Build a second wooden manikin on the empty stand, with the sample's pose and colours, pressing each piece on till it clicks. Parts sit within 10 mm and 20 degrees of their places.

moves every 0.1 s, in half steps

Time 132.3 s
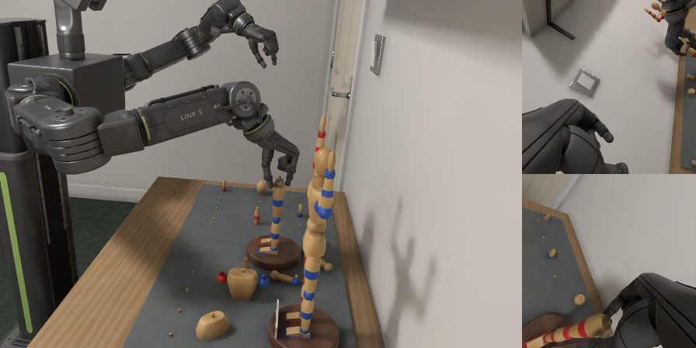C522 R516585461507599485591500542017t513518605i512557606m506538553r492535548l482535543e427556423 L508538562542591496436533569017t513481604i512440605m506463562r492467555l482467550e442537641

R488454497507500504500t500501499m500500506r500499503l500499503
R478468491516500509500m500501506r500500502
R470486487522500511500t500501500m500501505r500500502l501498503
R468494487524500511500r500500504l501499503
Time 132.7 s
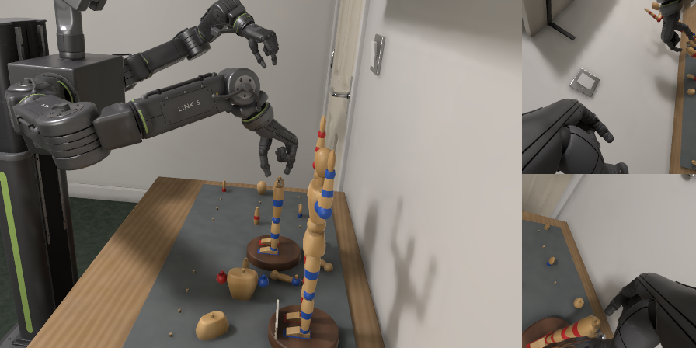C522 R514578461504599490591500542019t513518604i513561605m506537560r492534552l481534547e426554422 L508538562542591496436533569017t513481604i512440605m506463562r492467555l482467550e442537641

R476500491519500508500i500499500r500500502l500500501
Rr500500502l500500501
Rl500500501
hold
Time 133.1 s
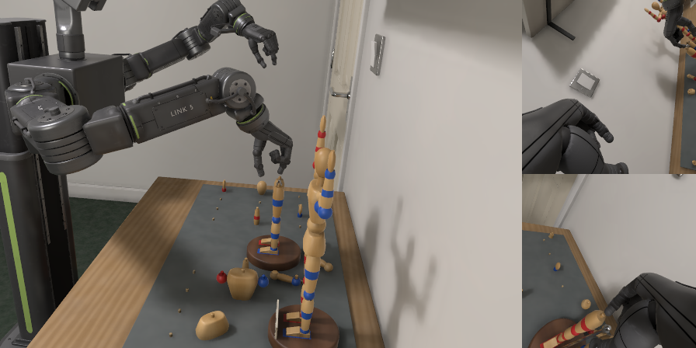C522 R511578459500600500591500543018t513518604i513561605m506537562r492534555l482533549e424555420 L508538562542591496436533569017t513481604i512440605m506463562r492467555l482467550e442537641

hold
R498506499
R498512499
R498518499
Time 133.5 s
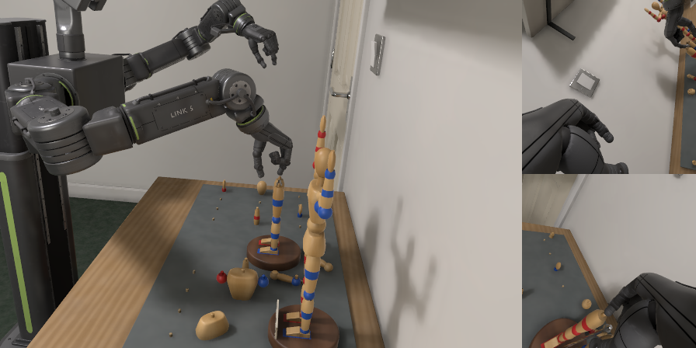C522 R511579459500600500591500542018t513518604i513560605m506537562r492534555l482533550e424555420 L508538562542591496436533569017t513481604i512440605m506463562r492467555l482467550e442537641

R498522499
R499524498
R499526496
R501526496i500502501
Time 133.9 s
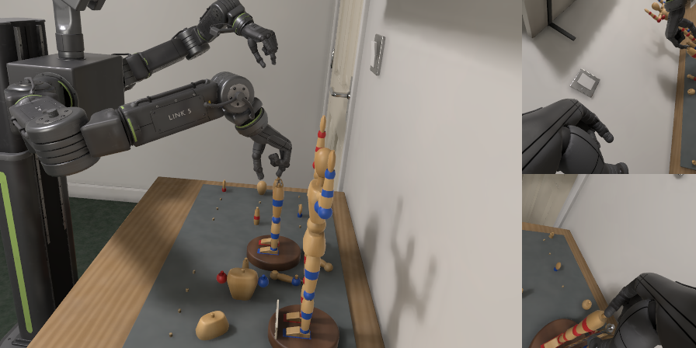C522 R511580460502600500590498543017t513518604i513558604m506537562r492534555l482533550e424556420 L507537562542591495436533569017t513481604i512440605m506463562r492467555l482467550e442536641

R501524496
hold
Ri500504502
Ri500505502
Ri500506502
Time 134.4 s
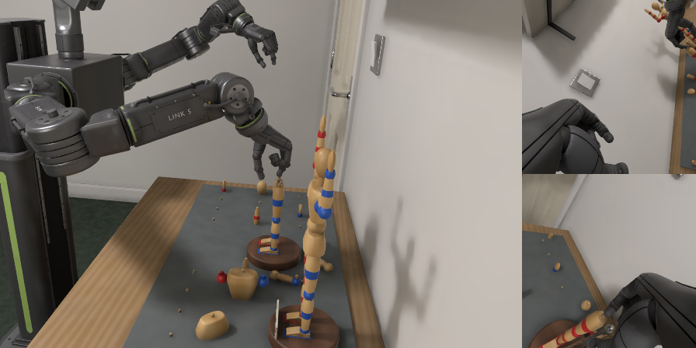C522 R511580460502600501590498543017t513518604i513558605m506537562r492534555l482533550e424556420 L507538562542591495436533569017t513481604i512440605m506463562r492467555l482467550e442537641

hold
Ri500506501
Ri500505501
hold
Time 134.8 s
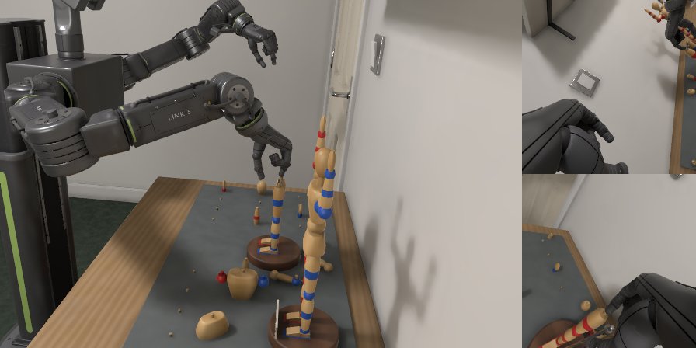C522 R511580460503600501590497542020t513518604i512563605m506537562r492534555l482533550e424556420 L507538562542591495436533569017t513481604i512440605m506463562r492467555l482467550e442537641

Ri500502501
Ri500500501
R499522498t500496500i500504501
R496512499t500490500i501510500
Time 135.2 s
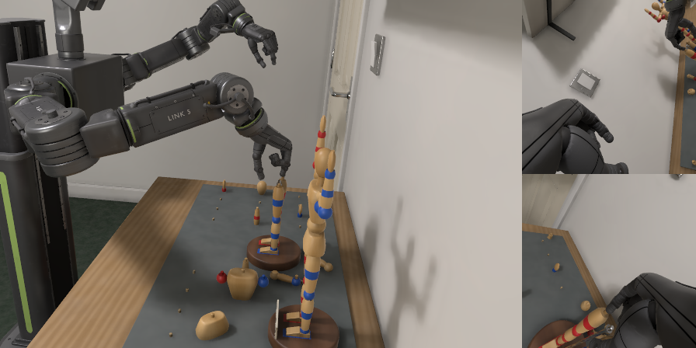C522 R511580460503600501590497542023t513516604i512567606m506537562r492534555l482533550e424557420 L507538562542591495436533569017t513481604i512440605m506463562r492467555l482467550e442537641

R496500501i501510500
R496490501i501508500
R499482498i501505500e507480506
R503474482499510502500i500498500
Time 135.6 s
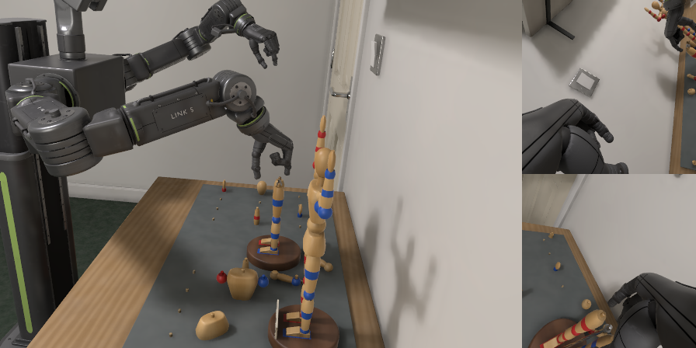C522 R511578459500600500591500542036t513508604i513576606m506537562r492534555l482533550e424556420 L508538562542591496436533569017t513481604i512440605m506463562r492467555l482467550e442537641

R509478461500520500500i500495499
R511492441500532500500
R506508429498540499500
R493526425498546499500i500499500
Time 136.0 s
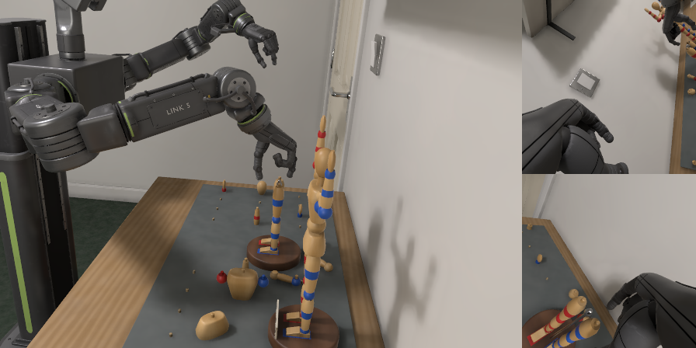C522 R513577450500600500596500527034t513508604i513571605m506537562r492534555l482533550e423554419 L508538562542591496436533569017t513481604i512440605m506463562r492467555l482467550e442537641

R481536424498548499500
R469548426500550500500
R465554427500550500500
R461558428500552500500
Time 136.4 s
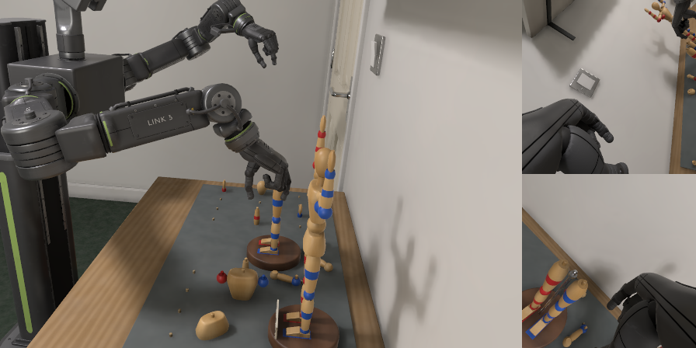C522 R509583440500600500600500503033t513508604i513570605m506537562r492534555l482533550e416556415 L508538562542591496436533569017t513481604i512440605m506463562r492467555l482467550e442537641

R459562428500552500500
R457562427500552500500
R457560425500550500500
R458558423500550500500e459508482
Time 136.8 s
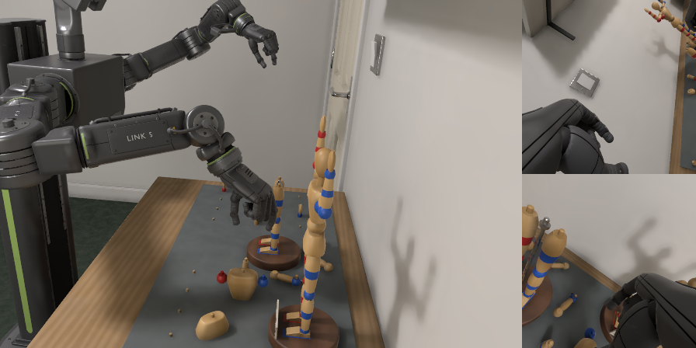C522 R502594427500600500596500472033t513508604i513570605m506537562r492534555l482533550e408559411 L508538562542591496436533569017t513481604i512440605m506463562r492467555l482467550e442537641

R458558421500552500500e465504486
R459556419498552499500
R461556418498552499500
R462556416498550501500
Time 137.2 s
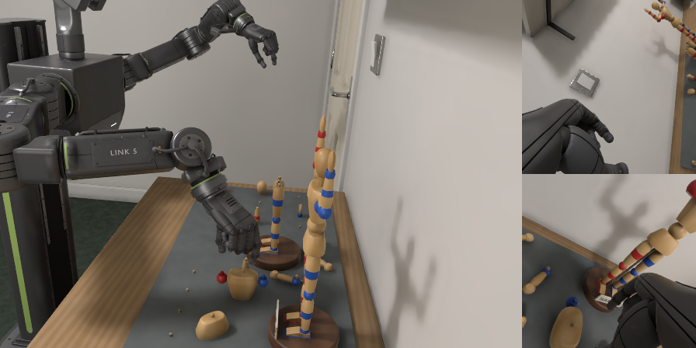C522 R496602414500600500584500446033t513508604i513570605m506537562r492534555l482533550e402560409 L508538562542591496436533569017t513481604i512440605m506463562r492467555l482467550e442537641

R464556417500550500500
R465558419500550500500
R468558424500548500500
R471558435500544500500
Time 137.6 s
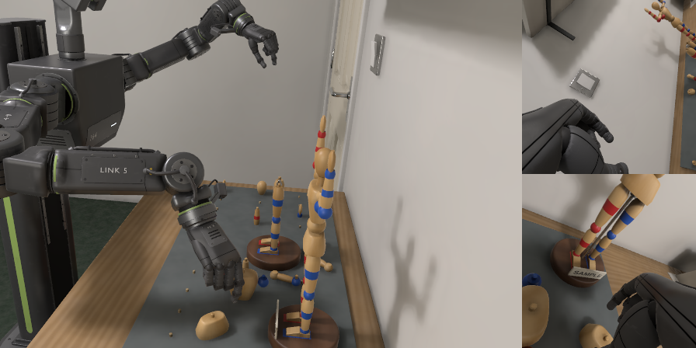C522 R491611401500600501567500426033t513508604i513570605m506537562r492534555l482533550e399562408 L508538562542591496436533569017t513481604i512440605m506463562r492467555l482467550e442537641

R475554449498538499500
R482538468
R490522483498514499500
hold
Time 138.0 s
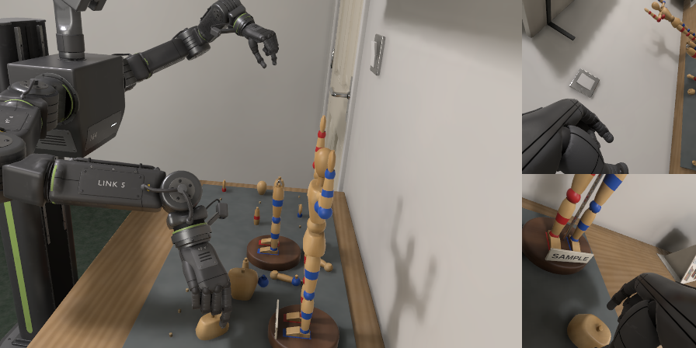C522 R489617396500600500556500417033t513508604i513570605m506537562r492534555l482533550e399564408 L508538562542591496436533569017t513481604i512440605m506463562r492467555l482467550e442537641

hold
hold
R498514501t500503500i500497500
R498526501t500505500i500494500
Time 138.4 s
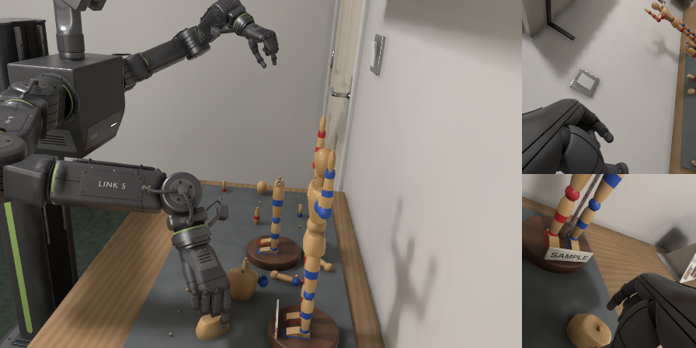C522 R488618396500600500556500417032t513509604i513569605m506537562r492534555l482533550e399564408 L508538562542591496436533569017t513481604i512440605m506463562r492467555l482467550e442537641

R498532501t500505500
R499528502t500505500i500495500
R499518502t500504500i500495500
Rt500504500
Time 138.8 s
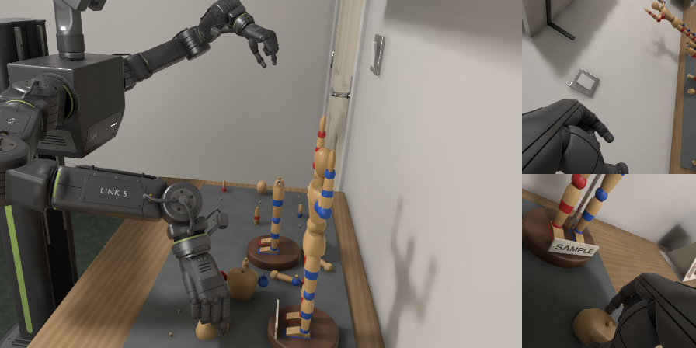C522 R489622396500600500556500417022t513514604i513562605m506537562r492534555l482533550e400565409 L508538562542591496436533569017t513481604i512440605m506463562r492467555l482467550e442537641

Rt500504500i500496500
Rt500504500i500496500
Rt500504500i500496500
Rt500504500i500496500
Rt500503500i500498500
Rt501508498i501492498m500500499r500500499l500500499
Rt501514497i502487496m500500497r500500497l501500498
Rt501514496i502486496
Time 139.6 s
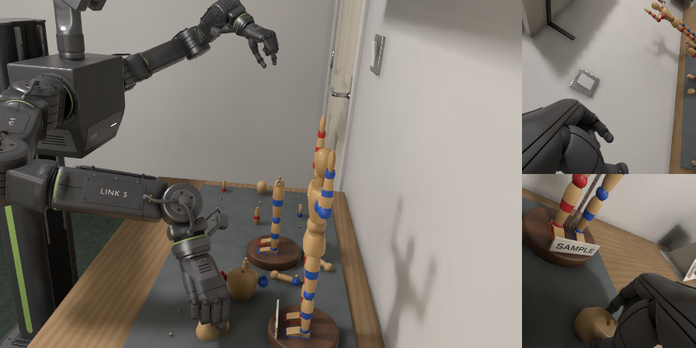C522 R489622396500600500556500417016t513519604i513558605m506537561r492534555l482533549e400566409 L508538562542591496436533569017t513481604i512440605m506463562r492467555l482467550e442537641

R498500501t501515496i502485496m500500497l501500498
R498496501m500500497r500500498l500500498
R498490501r500500498l500500498
R498482501m500500497r500500498l500500498
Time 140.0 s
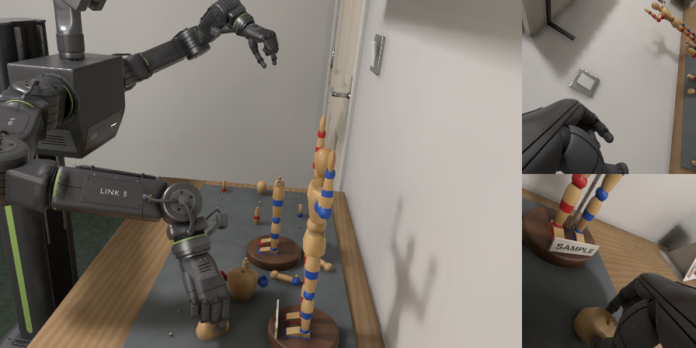C522 R488622396500600500556500417015t513520604i513557605m506537557r492534552l483533547e400565409 L508538562542591496436533569017t513481604i512440605m506463562r492467555l482467550e442537641

R499472502
R502452509500490500500m500500498r500500498l500501498
R508430521500480500500m500500498r500500498
R516410544500468500500
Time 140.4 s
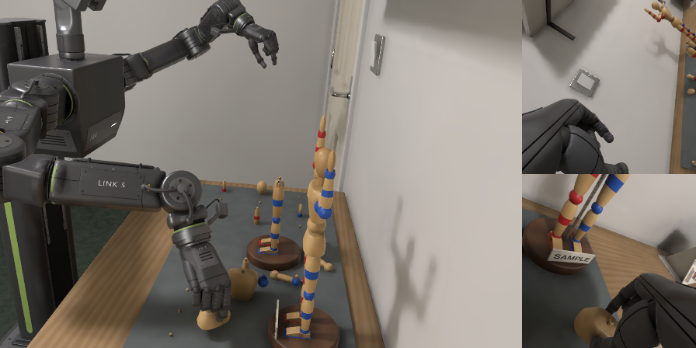C522 R489617396500600500558500418015t513520604i513557605m506537555r492534550l482534545e399564408 L508538562542591496436533569017t513481604i512440605m506463562r492467555l482467550e442537641

R526398568500460500500e510472501
R536396590500454500500m500501499r499501499l500501499e526472505
R543402604500452500500e538472511
R546408613500452500500e547472518
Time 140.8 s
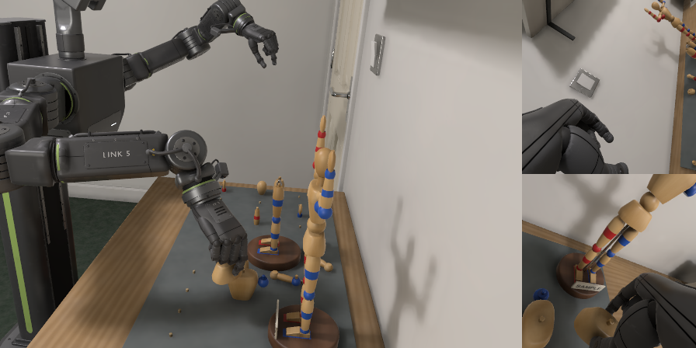C522 R493602407500600500574500432015t513520604i513557605m506537553r492534548l482534544e401560409 L508538562542591496436533569017t513481604i512440605m506463562r492467555l482467550e442536641

R549412618500452500500
R548414620500454500500r500501499e561458526
R548416620500454500500e562446531
R548416620500452500500e561438534
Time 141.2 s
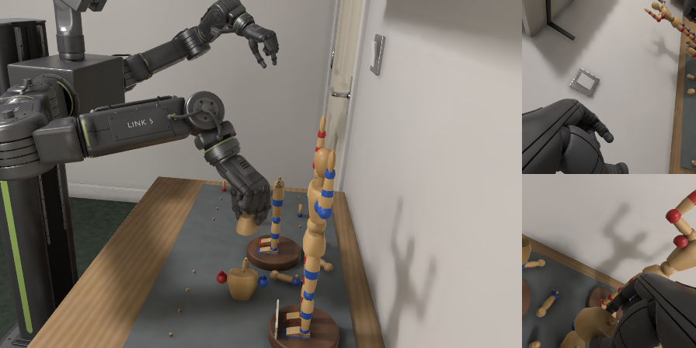C522 R502586427500600500590500456016t513520604i513557605m506538553r491535547l482535543e410554412 L508538562542591496436533569017t513481604i512440605m506463562r492467555l482467550e442537641

R548418620500452500500e565434542
R550426621502452501500
R551442619502454499500
R546476605501462498500
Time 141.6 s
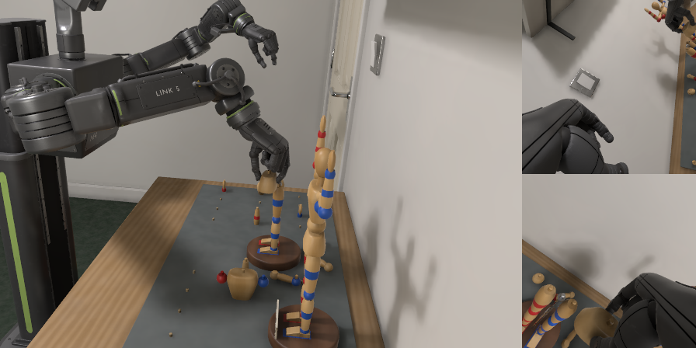C522 R511574446500600500598500481016t513520604i513557605m506538553r492535547l482535543e420546419 L508538562542591496436533569017t513481604i512440605m506463562r492467555l482467550e442537641

R537504586501472498500
R524516555
R511514528
R504508509501496498500
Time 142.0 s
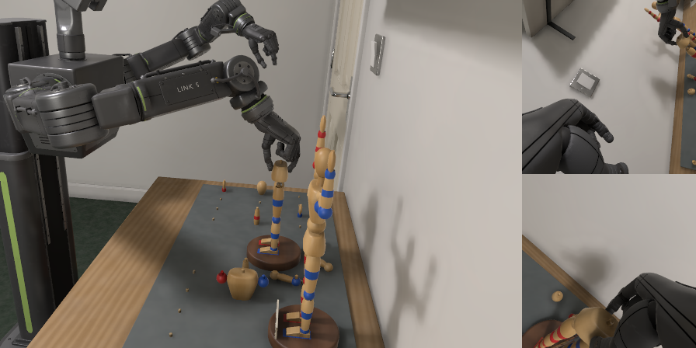C522 R516575457500600500600500493016t513520604i513557605m506538553r492535547l482535543e426546423 L508538562542591496436533569017t513481604i512440605m506463562r492467555l482467550e442537641

hold
R498502501
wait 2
R496502499
R496504499499500498500
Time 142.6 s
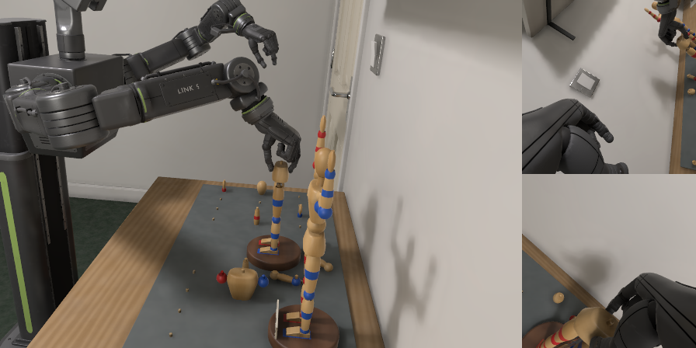C522 R516575457501600500600499494016t513520604i513557605m506538553r492535547l482535543e426546423 L508538562542591496436533569017t513481604i512440605m506463562r492467555l482467550e442537641

R496508499
R496510501499500498500
R498510501
R498510501
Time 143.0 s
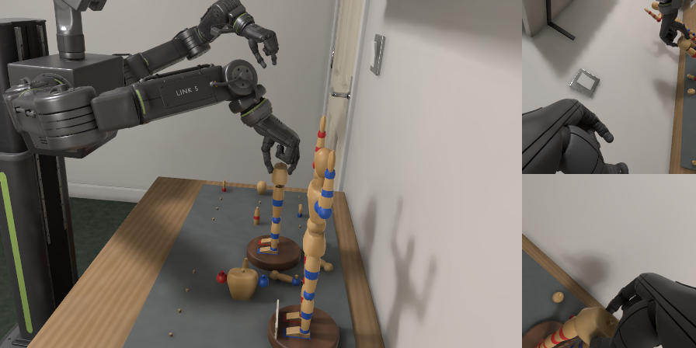C522 R516576457502600500600498494016t513520604i513557605m506538553r492535547l482535543e426547423 L508538562542591496436533569017t513481604i512440605m506463562r492467555l482467550e442537641

R498512499
R498514499
R498512499
hold
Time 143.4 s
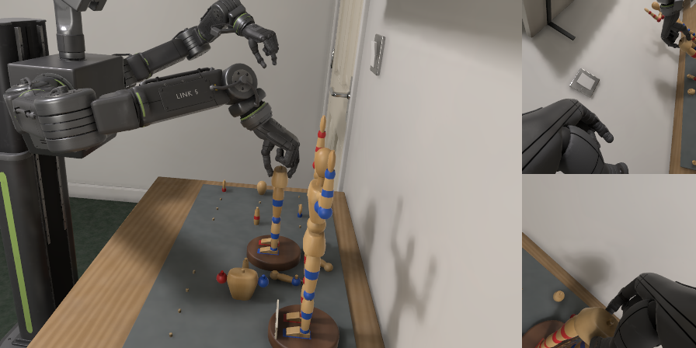C522 R516578457502600499600498494016t513519604i513557605m506538553r492535547l482535543e426547422 L508538562542591496436533569017t513481604i512440605m506463562r492467555l482467550e442537641

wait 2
R498502501t502511498i501489497r500501500
Rt500504499i500496499r500501500
Rt500499500i500501500r500499500
R496500501t500499500i500501500r500499500
Rt500498500i500502500
R496496499t500498500i500502500
R498478499t500495500i500505500m500500501r500500501l500500501
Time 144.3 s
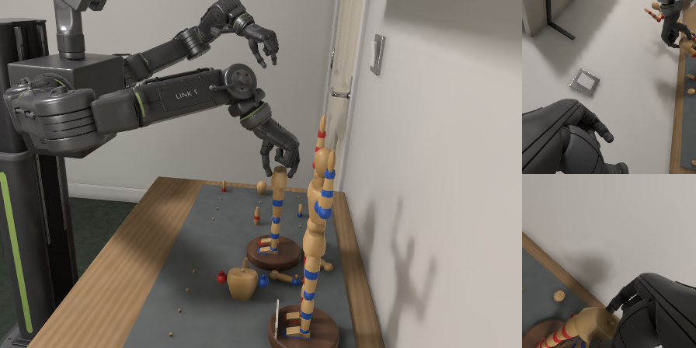C522 R515578457502600499600498494020t513517604i513560605m506538553r492535547l482535543e426547422 L508538562542591496436533569017t513481604i512440605m506463562r492467555l482467550e442537641

R494460500t500497500m500499505l500499503e502474507
R472454502499492502500m500498506r500499505
R451462502501484504500t500499500m500499506r500499504l500498504
R452478501501484504500m500500505l500500503
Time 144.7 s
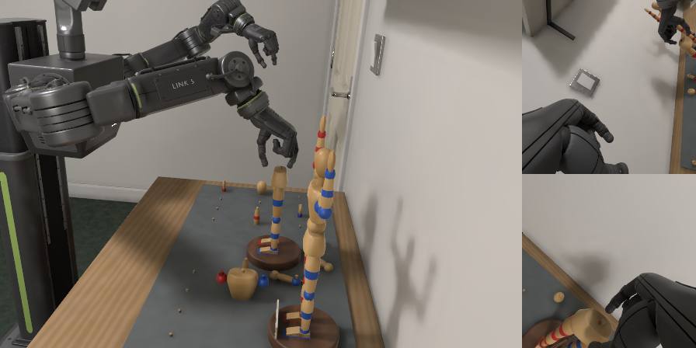C522 R513572457501600499600499497024t512514604i513565605m506536559r492534551l482534546e424544422 L508538562542591496436533569017t513481604i512440605m506463562r492467555l482467550e442537641

Rr500500502
R485498500r500500502l501500501
Rl500500501
Rr500500502
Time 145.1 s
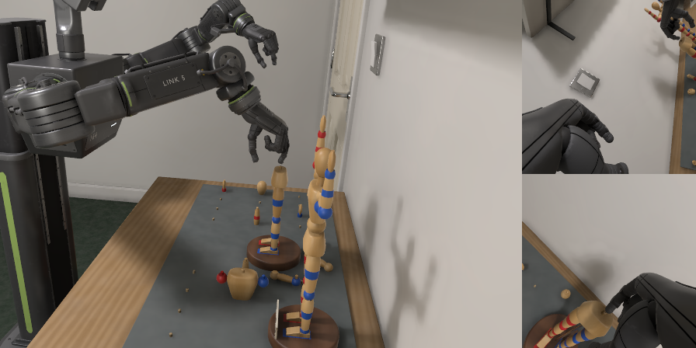C522 R509571457500600500600500502025t512514604i513565605m506537562r492534554l482533549e422544420 L508538562542591496436533569017t513481604i512440605m506463562r492467555l482467550e442537641

Rr500500502l500500501
hold
R498506499l501499501
R500512500
R501520498
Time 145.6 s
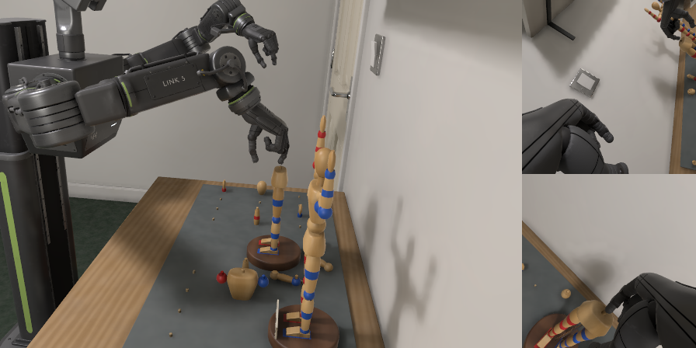C522 R509571457500600500600500502025t512514604i513565605m506537562r492534556l482533550e422545420 L508538562542591496436533569017t513481604i512440605m506463562r492467555l482467550e442537641

R501524498
R501526496
R501530496
hold
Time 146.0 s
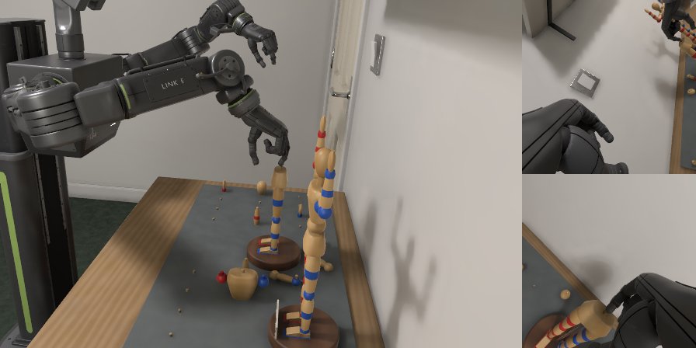C522 R509572457501600500600499502024t512514604i513564605m506537562r492534556l482533550e421546420 L507537562542591495436533569017t513481604i512440605m506463562r492467555l482467550e442536641

Ri500501501
R499528496
hold
Ri499503501
hold
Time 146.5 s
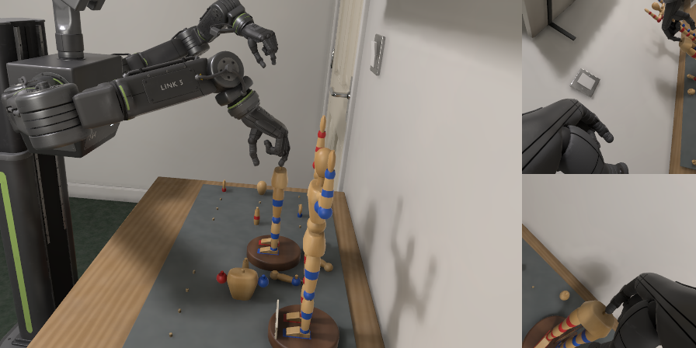C522 R509572457503600500600497502024t512514604i512564605m506537562r492534556l482533550e421546419 L507538563542591495436533569017t513481604i512440605m506463562r492467555l482467550e442537641

hold
R497512497t500495500i500508501
R496498499i500509501
R498486499i500509501
R499480504i500509501
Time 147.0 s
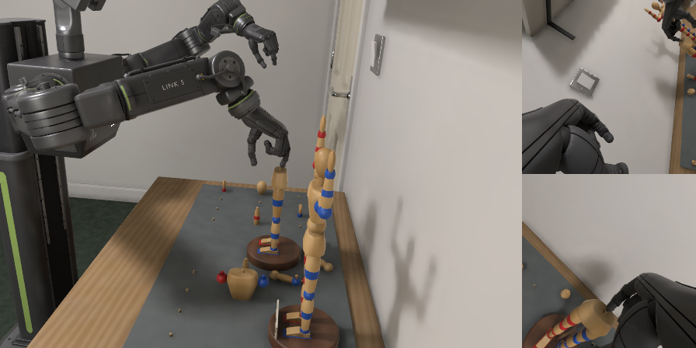C522 R509572457501600500600499502030t512510604i512568605m506537562r492534556l482533550e421546420 L508538562542591496436533569017t513481604i512440605m506463562r492467555l482467550e442537641

R509482526495504503500i500502500e519468522
R520496545489508501500i500497500e535460537
R542522562484512499500i500495499
R559550567479516500500e572472573
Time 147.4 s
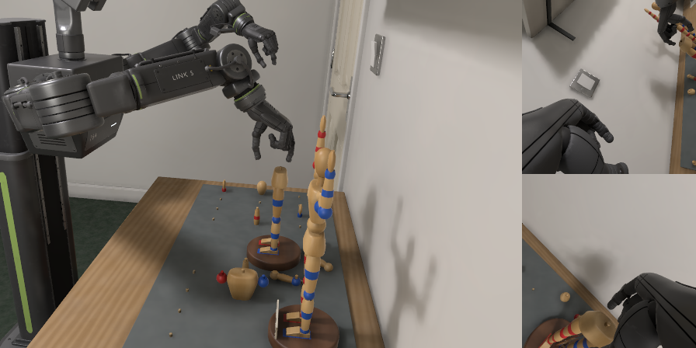C522 R511570461499600497600501499033t512509604i512572606m506537562r492534556l482533550e426541424 L508537562542591496436533569017t513481604i512440605m506463562r492467555l482467550e442536641

R568578559479516500500e576484581
R570598545479516500500e575502580
R568612532482514499500e568524574
R567618522484514499500e566542573
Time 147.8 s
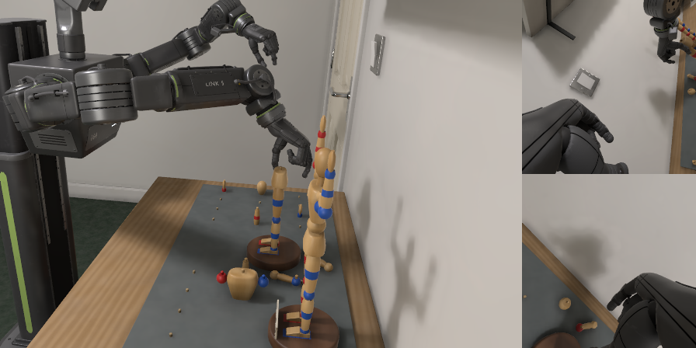C522 R523584470497599485599501490032t512509604i512569605m506537562r492534556l482533550e438540436 L508538562542591496436533569017t513481604i512440605m506463562r492467555l482467550e442536641

R566624517486510498500
R565626513488508499500
R564624508
R561620505499500498500
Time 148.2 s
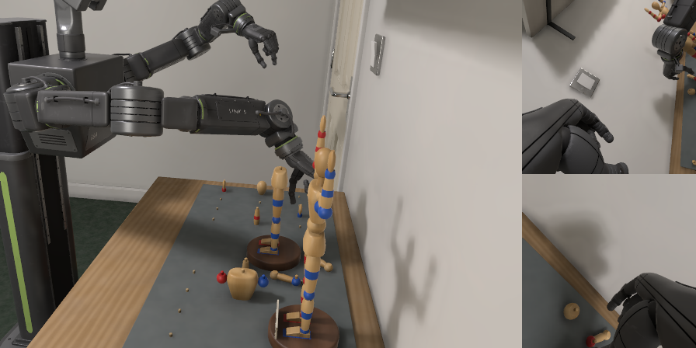C522 R534603472496598479599501485032t512509604i512569605m506537562r492534556l482533550e447550447 L508538562542591496436533569017t513481604i512440605m506463562r492467555l482467550e442536641

R554606501505496497500
R545590496509492496500
R528560496
R514534496
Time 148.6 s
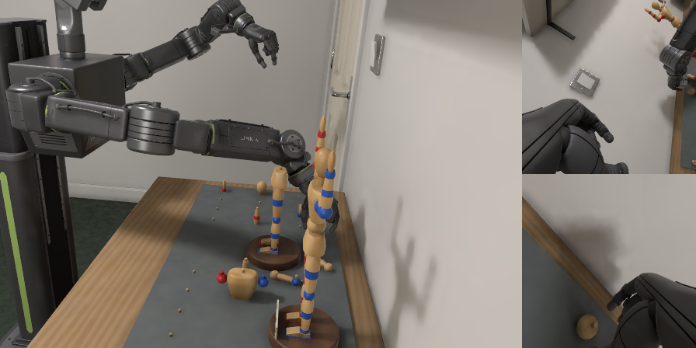C522 R542617472497598482599501487032t512509604i512569605m506537562r492534556l482533550e451560455 L508538562542591496436533569017t513481604i512440605m506463562r492467555l482467550e442536641

hold
hold
hold
R499502498
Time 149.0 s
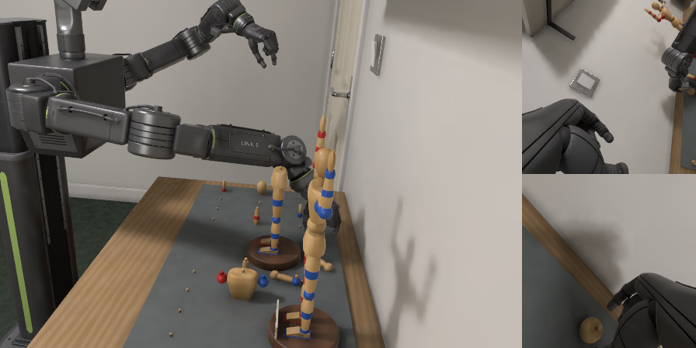C522 R543619472498598483599500488032t512509604i512569605m506537562r492534556l482533550e451561455 L508538562542591496436533569017t513481604i512440605m506463562r492467555l482467550e442536641

hold
hold
R498514499t500503500i500497500
R498526499t500505500i500495500
R498532499i500495500
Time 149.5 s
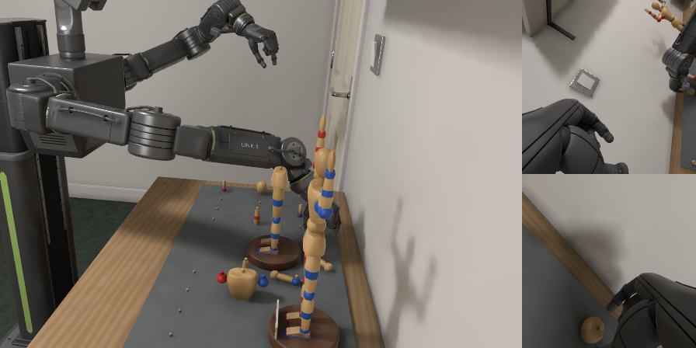C522 R543620472498598483599500488030t512510604i512568605m506537562r492534556l482533550e451562456 L508538562542591496436533569017t513481604i512440605m506463562r492467555l482467550e442536641

R496528499t500505500i500495500
R496518499i500495500
Rt500504500
Rt500503500i500496500
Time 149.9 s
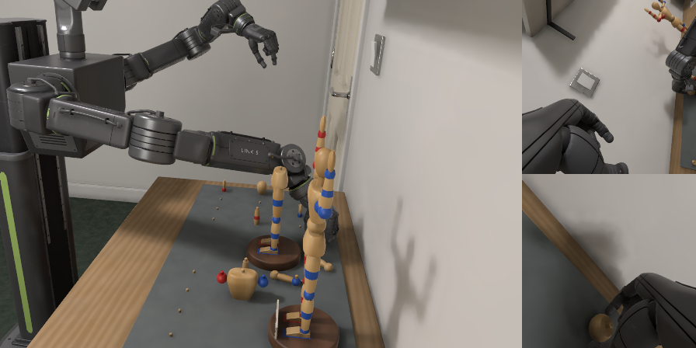C522 R543624472498598483599500488022t512515604i512562605m506537562r492534556l482533550e451564456 L508538562542591496436533569017t513481604i512440605m506463562r492467555l482467550e442536641

Rt500504500i500496500
Ri500496500
Rt500504500i500496500
Rt500504500i500496500
Rt500501500i500499500
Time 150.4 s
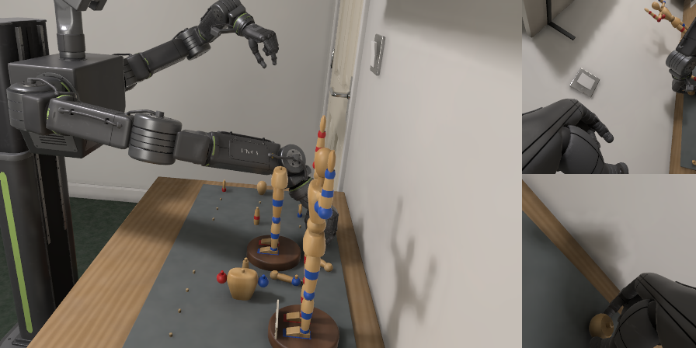C522 R543624472498598483599500488015t513519604i512557605m506537562r492534556l482533550e451564456 L508538562542591496436533569017t513481604i512440605m506463562r492467555l482467550e442536641

Rt500504499i501495499r500500499l500500499
Rt501508498i502492498m500500497r500500497l500500498
hold
Rt501509498i501491498l501500498
Rm500500497r500500498l501501498
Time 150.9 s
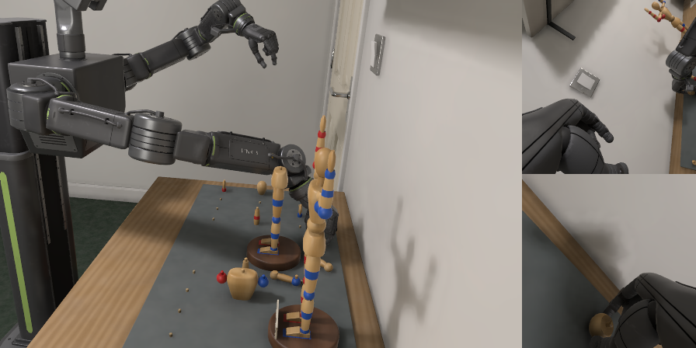C522 R543624472498598483599500488014t513520604i513556605m506537559r492534553l482533548e451564456 L508538562542591496436533569017t513481604i512440605m506463562r492467555l482467550e442536641

Rr500500498
Rm500500497r500500498l500500498
hold
Rm500500497r500500498l500500498
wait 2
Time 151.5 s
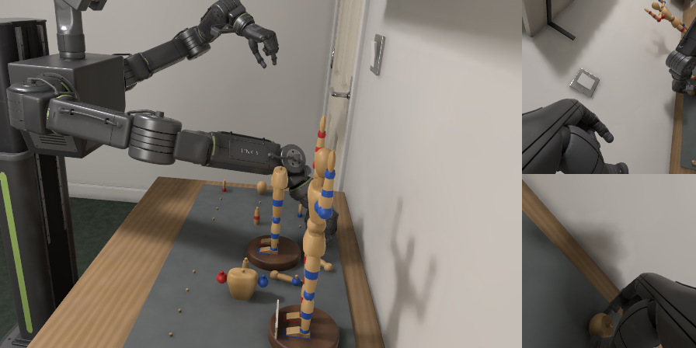C522 R543624472498598483599500488014t513520604i513556605m506537555r492534550l482533545e451564456 L508538562542591496436533569017t513481604i512440605m506463562r492467555l482467550e442536641

R496496499m500501498r500501498l500501499
R496490499
R496482499
R496474499
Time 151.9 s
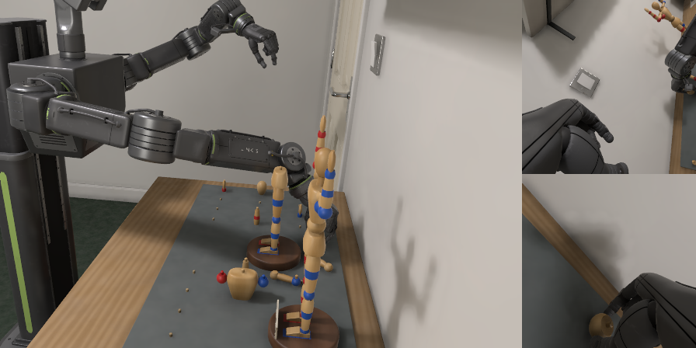C522 R543623472498598482599500488014t513520604i513556605m506538552r492534548l482534544e451564456 L508538562542591496436533569017t513481604i512440605m506463562r492467555l482467550e442536641

R492456498500506500500r499501499l500501499
R487436496500508500500
R473412494e486442469
R459394490500500500500e475430451
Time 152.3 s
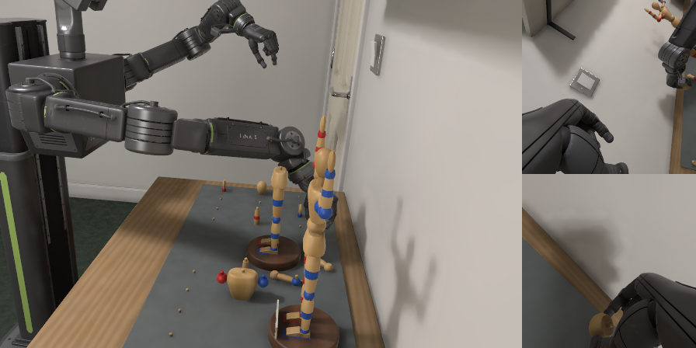C522 R541612471498598482599500485014t513520604i513556605m506538552r491535547l482535543e450559453 L508538562542591495436533569017t513481604i512440605m506463562r492467555l482467550e442536641

R446384486500490500500
R440378485500484500500
R442374485501478502500
R444370484501476502500
